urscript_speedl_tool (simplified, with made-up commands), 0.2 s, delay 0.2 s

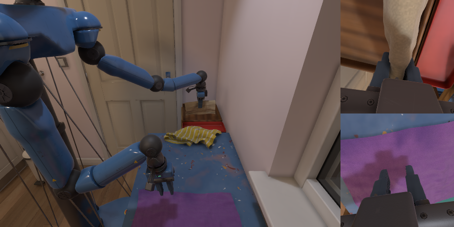R -42 595 460, 17 98 -1, 98 -17 -6, 30. L 187 580 1156, 1 99 13, -6 13 -99, 27. Base. Camera 1504, -2 48 87, 100 5 0

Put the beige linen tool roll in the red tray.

right: speedl(in_tool([0.001, -0.013, 0.083, 0.00, 0.00, 0.00]), a=5)
right: rq_move(174)
left: speedl(in_tool([0.000, 0.010, 0.083, 0.00, 0.00, 0.00]), a=5)
left: rq_move(190)
set_base([0.000, 0.000, 0.00])
